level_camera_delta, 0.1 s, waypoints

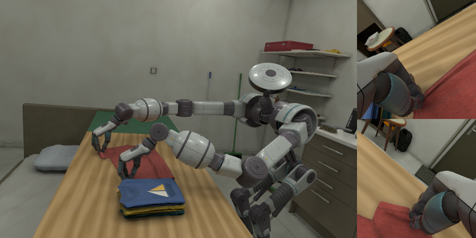R -380 529 1309, -1 100 0, -93 -1 -37, 0, tips 21 49 154, 30 65 156, 6 62 154. L -167 530 1022, -1 100 0, 93 0 36, 0, tips 20 -50 153, 30 -60 154, 6 -65 154. Base. Camera 551, 3 22 97, 99 -11 0

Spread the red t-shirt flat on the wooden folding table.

R498503500500500502500t505538482i498473487m500490495 L499503499500500500500t505465484i498522489m501511494 B500500500
